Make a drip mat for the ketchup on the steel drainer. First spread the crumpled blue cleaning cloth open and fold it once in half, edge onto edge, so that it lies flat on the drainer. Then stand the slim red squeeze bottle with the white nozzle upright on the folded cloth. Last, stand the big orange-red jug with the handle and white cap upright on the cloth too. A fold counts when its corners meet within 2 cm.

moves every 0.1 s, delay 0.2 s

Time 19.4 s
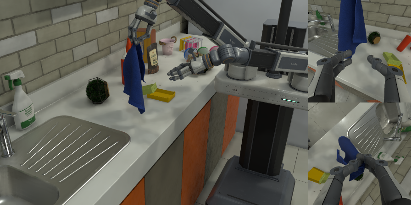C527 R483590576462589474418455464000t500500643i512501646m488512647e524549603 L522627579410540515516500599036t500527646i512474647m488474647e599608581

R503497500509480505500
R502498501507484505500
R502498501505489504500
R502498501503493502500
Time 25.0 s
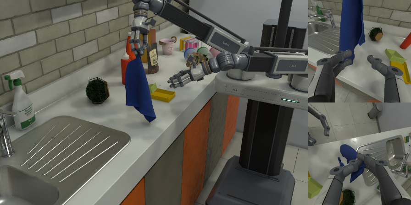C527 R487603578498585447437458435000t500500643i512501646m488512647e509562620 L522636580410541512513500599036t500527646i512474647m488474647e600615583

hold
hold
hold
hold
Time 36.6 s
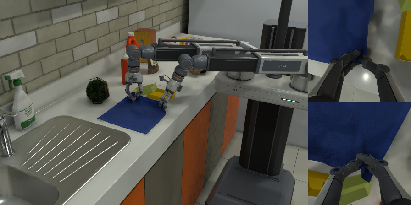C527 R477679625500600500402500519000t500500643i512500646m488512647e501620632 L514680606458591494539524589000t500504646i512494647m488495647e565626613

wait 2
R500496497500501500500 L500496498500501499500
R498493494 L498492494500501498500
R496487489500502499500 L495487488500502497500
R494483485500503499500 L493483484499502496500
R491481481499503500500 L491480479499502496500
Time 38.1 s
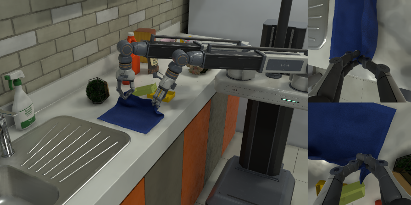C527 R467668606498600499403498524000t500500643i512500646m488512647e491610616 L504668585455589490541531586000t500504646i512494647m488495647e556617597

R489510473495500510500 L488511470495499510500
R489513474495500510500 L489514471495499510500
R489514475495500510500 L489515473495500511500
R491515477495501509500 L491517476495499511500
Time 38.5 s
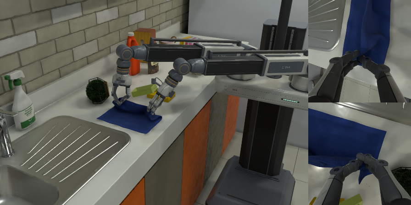C527 R461671594487599493404489525000t500500643i512500646m488512647e492613609 L498671573444581485536541584000t500504646i512494647m488495647e557623590

R493515481496500507500 L493515480495499509500
R495511487497500505500 L496512486496500507500
R497506492498500503500 L498507491498500505500
R499502497499500502500 L500503496
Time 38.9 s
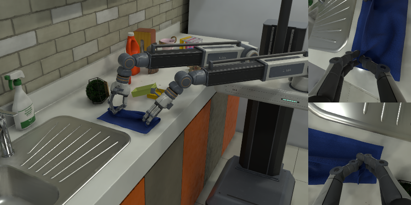C527 R456678585476596488406480526000t500500643i512500646m488512647e494620604 L494678563434572479529551581000t500504646i512494647m488495647e558634584

R501499499
L501498500
hold
hold
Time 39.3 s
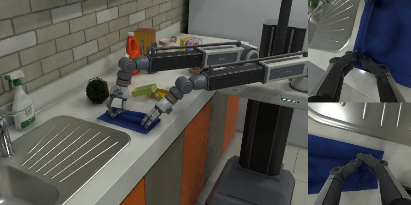C527 R455680582473595486406477526000t500500643i512500646m488512647e494622603 L493681560431568478527553580000t500504646i512494647m488495647e559638582

R500498499499500501500 L501498499499500501500
R500498498 L500498497498500502500
R499498497499500502500 L499498495498500503500
R499498497 L499498495498500503500
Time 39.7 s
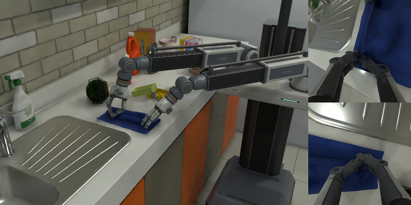C527 R455680582472595485406477526000t500500643i512500646m488512647e494622603 L492680560430568477526554580000t500504646i512494647m488495647e559638582

R500498498 L500498496
hold
L501498500
hold
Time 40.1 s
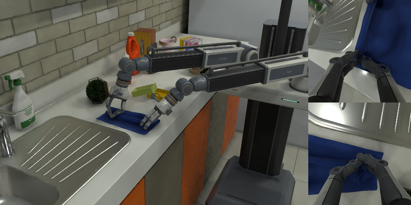C527 R454680581471595485407476526000t500500643i512500646m488512647e494623602 L492680558428565476525556579000t500504646i512494647m488495647e559639582

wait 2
Ri500491496
Rt500501498i500499498m500494497 Lt500481487i500515491m500515491
Rt500487501i500512500m500504499 Lt500502496i500497497m500496497
Rt500477503i500519501m500510500 Lt500518499i500484499m500483499
Rt500477503i500517501m500512500 Lt500521500i500482500m500481500
Ri500515501 Lt500518502i500484501m500483501
Rt500494500m500504500 Lt500508501i500493501m500493501
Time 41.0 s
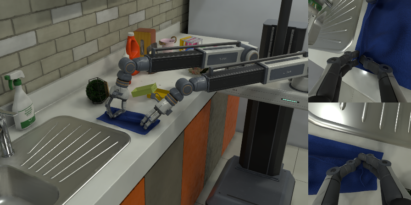C527 R454680581471595485407476526004t500490644i512508645m488515646e494623602 L491680558428565476525556579001t500508644i512491645m488491645e559639582

Lt500505501
Ri500502500 Lt500505501
Li500501500m500501500
Lt500506502
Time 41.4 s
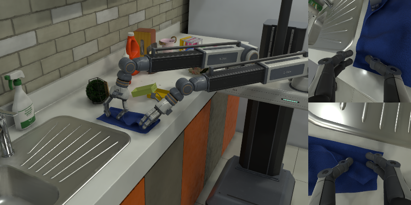C527 R454680581471595485407476526030t500476646i512522646m488523646e494623602 L491680558428565476525556579029t500522644i512476647m488476646e559639581

hold
Lt500506502
hold
R501497500 L502499501t500506502
R501494499500500501500 L502496501
R500487498499500502500 L503489501500499499500
R499479497499500503500 L505481501501499498500
R499471498498500503500 L508470502501500497500t500501500
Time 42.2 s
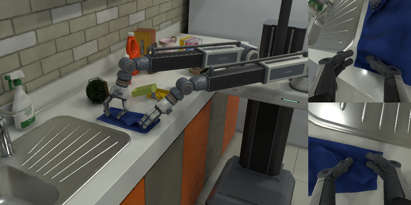C527 R454680581471595485407476526031t500476646i512523646m488523646e494622602 L492679558428565476525556579030t500524646i512477647m488477647e559638581

R499465500498500503500 L512460503502500495500t500497499
R499461502498500503500 L515456504502500494500t500496499
R499462503499500503500 L516456505503500493500
R499468503499500503500 L514464504502500494500
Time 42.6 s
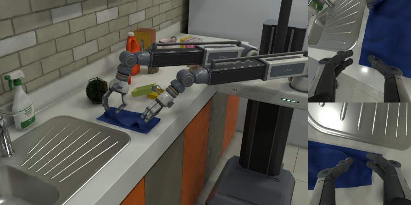C527 R453670580467593483408473527031t500475646i512523646m488523646e495615602 L494669558431569476527554580034t500528647i512477647m488477647e560628582

R500477503 L510473503502500495500
R501487502 L506485502
R501493501 L503492501
hold
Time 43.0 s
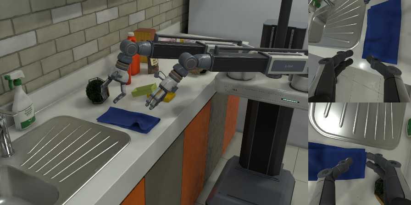C527 R452657581464591482409470527031t500475646i512523646m488523646e496605604 L499655560437575479531549581031t500525646i512477647m488477647e561613582

hold
hold
R498502501499502502500 L501502498500498501500
R494506501497504503500 L499507495501497503500
R488512501494507506500 L497515489502494506500
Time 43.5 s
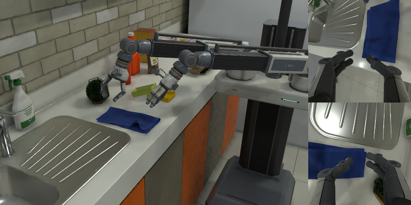C527 R452656581464592482409470527031t500475646i512523646m488523646e496604604 L500654560438576479531548582031t500525646i512477647m488477647e561611582

R482517501491510508500 L495521483504491509500
R477523502488512509500 L493527479505489511500
R475524502487512510500 L492530478505489513500
R477525502487511509500 L493530481504490512500
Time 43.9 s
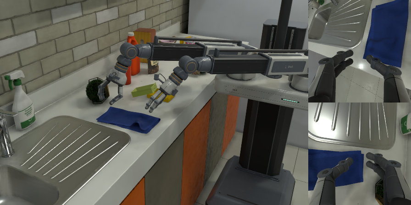C527 R447661581456587479414466538031t500475646i512523646m488523646e496611605 L498660556435572476521548585031t500525646i512477647m488477647e562618580

R481524502489510508500 L495529484504492510500
R487523502492507506500 L497525488503495507500
R493520501495504504500 L499521493502497504500
R498514500 L501514498
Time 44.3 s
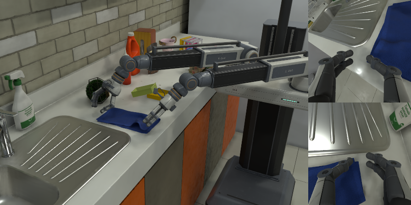C527 R437672582443577473425464556031t500475646i512523646m488523646e495625609 L494672548428563471502544590031t500525646i512477647m488477647e562633576

R501508500 L502508500500499501500
L502503500
hold
L501498501
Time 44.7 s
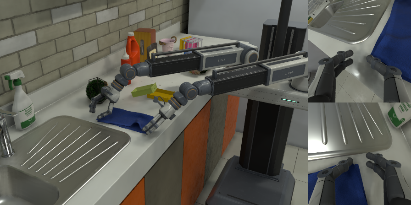C527 R434678582439574472429464561031t500475646i512523646m488523646e495632610 L494679546426561470498542591031t500525646i512477647m488477647e562640574

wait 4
L501499500
L501500500
L501501500
L502501501
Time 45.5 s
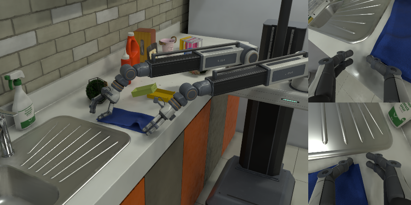C527 R434679582439574472429464560031t500475646i512523646m488523646e495633610 L494679546426560470498542591031t500525646i512477647m488477647e562641574

L502501501
L502501501
L501501500
hold
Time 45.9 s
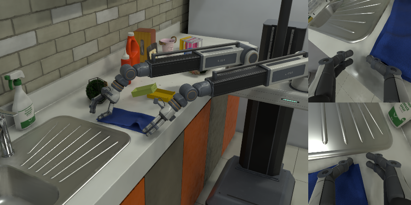C527 R434679582439574472429464560031t500475646i512523646m488523646e495633610 L494680546426560470498542591031t500524646i512477647m488477647e562642575

hold
R501499500 Lt500501500
R500500500
R500502500 L501501500
R500503501
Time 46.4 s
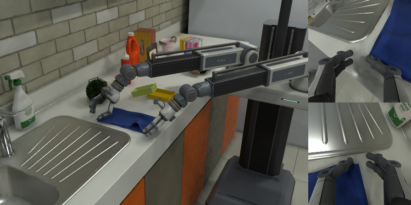C527 R434679582439574472429464560031t500475646i512523646m488523646e495633610 L494681546426560470498542591030t500523645i512477647m488477647e562642574

R501503501
R501503500
R501503500 Lt500502501
R501503500 L502501500
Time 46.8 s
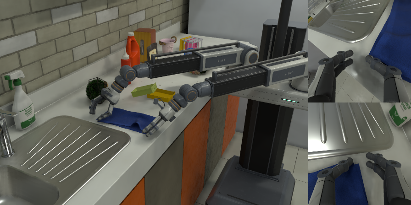C527 R434680582439574472429464560031t500475646i512523646m488523646e494634610 L494681546426560470498542591029t500523645i512477647m488477647e562642574

R501503500 Lt500503501
R501503500
R501498500
Lt500504501
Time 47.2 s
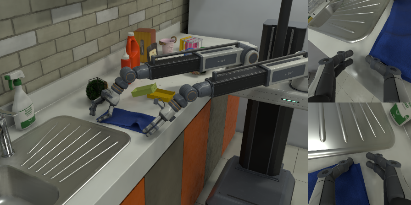C527 R434682582439574472429464560030t500476645i512523646m488523646e494636610 L494681546426560470498542591029t500523645i512477647m488477647e562643575

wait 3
Lt500505501
hold
R500499501
R500500502
R498500503 Lt500505501
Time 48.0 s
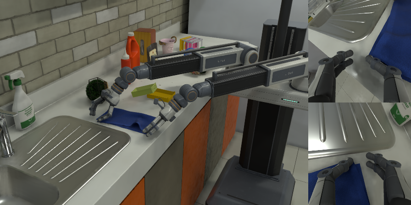C527 R434682582439574472429464560030t500476645i512523646m488523646e494635610 L494681546426560470497542591029t500523645i512477647m488477647e562643574

R497500505t500499501 L501502500
R495500506
R495500507 L501501500
R494501507
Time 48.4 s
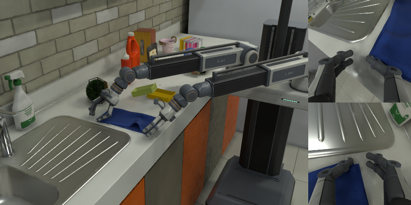C527 R433682583439574471429464560030t500476645i512523646m488523646e493636611 L494681546426560470497542591030t500524645i512477647m488477647e562643574

R495500507 L501502500
R496500505
R497500504
hold
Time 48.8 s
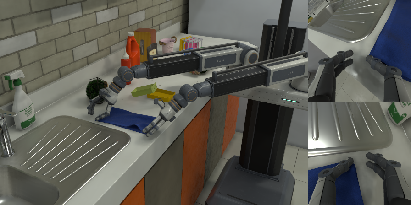C527 R431682585439574471429465560030t500476646i512523646m488523646e491636613 L494681546426560470497542591030t500524645i512477647m488477647e562643574

Lt500505502
hold
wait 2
R500501501t500498500 L501501501
R499500502 Lt500505501
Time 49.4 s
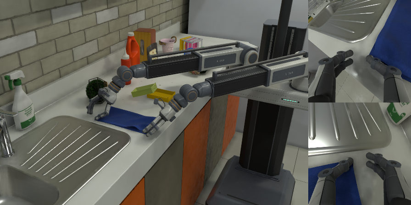C527 R430682586439574471429465561030t500476646i512523646m488523646e491636613 L494681546426560470497542591030t500524646i512477647m488477647e562643574

R498500503
R497497504 L501499501
R498490504t500499500 L502491501
R500482503 L504482501
R506476502499501501500t500501500 L512474502501499500500t500501500
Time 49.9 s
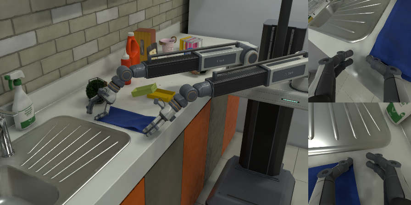C527 R430682587439574471429465561031t500475646i512523646m488523646e490635614 L494681546426560470497542591031t500524646i512477647m488477647e562642574

R512475501497501502500 L522471502504497499500t500497499
R522479498495502502500 L536471504507494498500t500496499
R530484496493502502500 L546471505510492497500
R535486495491502503500 L554472507511490497500
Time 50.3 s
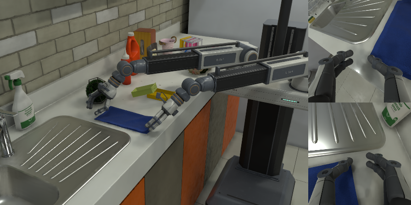C527 R431675587438573471430465562031t500475646i512523646m488523646e492630615 L498673547427562470496540592034t500527646i512477647m488477647e566635575

R535486495490502503500 L555472506511490496500
R535487495490502503500 L555472506511489496500
R535487495491502503500 L555472506511489496500
R536487495491502503500 L555472507511489496500
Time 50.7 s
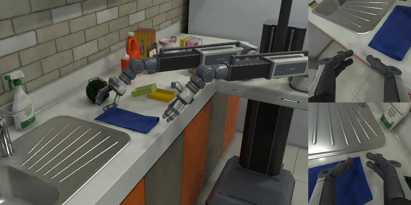C527 R441670586435568466432469567030t500476646i512523646m488523646e506628617 L515663549432568471488529595031t500525646i512477647m488477647e581622577

R536487495490502502500 L555472506510489496500
R535488495490502502500 L554473506510488496500
R534488495490501502500 L554473507510488496500
R534488495491501502500 L554473506510488496500
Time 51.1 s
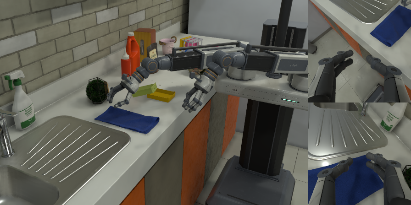C527 R457664583431560459436476573030t500476646i512523646m488523646e521628619 L540652551442576472473514595031t500525646i512477647m488477647e597610580

R533488496491501502500 L552474506509488496500
R527490496493501502500 L542478505507490496500
R520493497494500501500 L530484503505493497500
R510496499 L516491501
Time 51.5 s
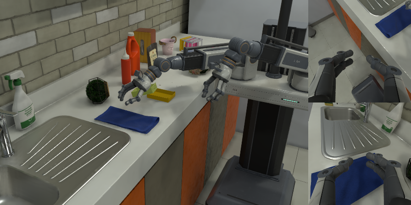C527 R468660581429553454438483576030t500476646i512523646m488523646e535629621 L558643553449582473460505591031t500525646i512477647m488477647e612600582

R504498500499500500500
hold
L500499500500499500500
hold
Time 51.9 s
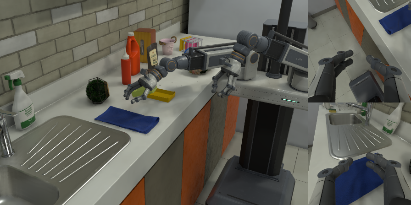C527 R475658580428549451438488578030t500476646i512523646m488523646e541629622 L569638554454585474452501588031t500525646i512477647m488477647e617595582

hold
hold
hold
R502501500t500496500i500504500m500504500
R503504500t500487500i500513500m500513500
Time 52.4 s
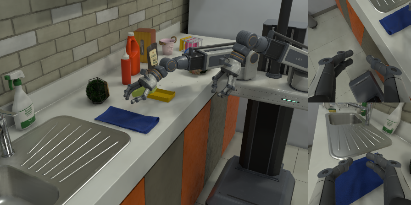C527 R475658580428549451438487578030t500476646i512523646m488523646e541629622 L569638554454585474452501588031t500525646i512477647m488477647e617595582

R505510500t500479500i500521500m500521500
R507514500t500476500i500524500m500524500
R509518500499500499500
R510520500
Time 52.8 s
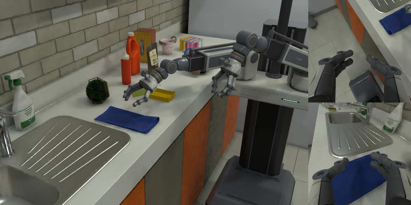C527 R476661580428549451438487578060t500461646i512538647m488538647e541631622 L569638554454585474452501588031t500525646i512477647m488477647e617595582

R510520500500499499500
R509520499500499499500
R509519499
R508517499
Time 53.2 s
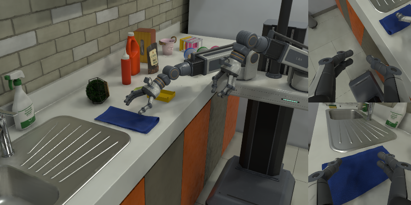C527 R479670579429549450438489577086t500448646i512551647m488551647e544637623 L569638554454585474452501588031t500525646i512477647m488477647e617595582

R507512500
R504507501
R502503501
hold
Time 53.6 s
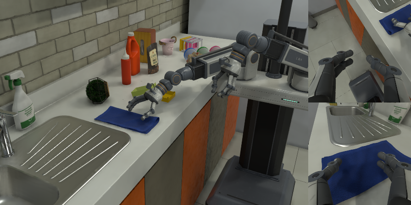C527 R482676579429549450437489577086t500448646i512551647m488551646e546642623 L569638554454585474452501588031t500525646i512477647m488477647e617595582

hold
hold
R501499500500499499500
R501502500
R501504501
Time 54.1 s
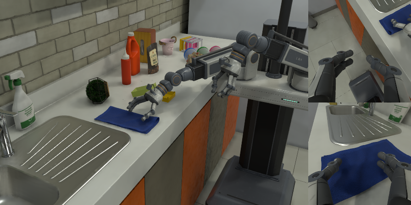C527 R482677579429550450437489577086t500448646i512551647m488551646e547643623 L569638554454585474452501588031t500525646i512477647m488477647e617595582

R501505501
R501505500
R501505500
R501505500
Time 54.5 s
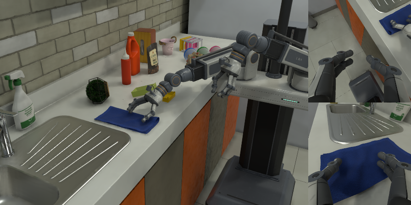C527 R482679579430550449437490577086t500448646i512551647m488551646e546644623 L569638554454585474452501588031t500525646i512477647m488477647e617595582

R501504501
R501505500
R501505500
R501505500
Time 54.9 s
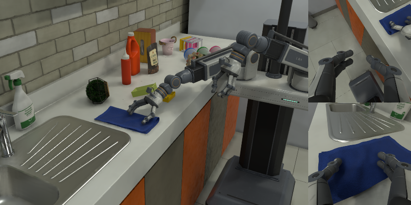C527 R482682579430550449437490577086t500448646i512551647m488551646e546646623 L569638554454585474452501588031t500525646i512477647m488477647e617595582

R501504500
R501499500
hold
hold
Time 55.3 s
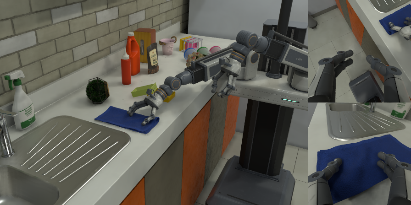C527 R482683579430550449437490577086t500448646i512551647m488551646e546648623 L569638554454585474452501588031t500525646i512477647m488477647e617595582

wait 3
R500499501500500500500t500500499
R499499500
R498500498
R495500494
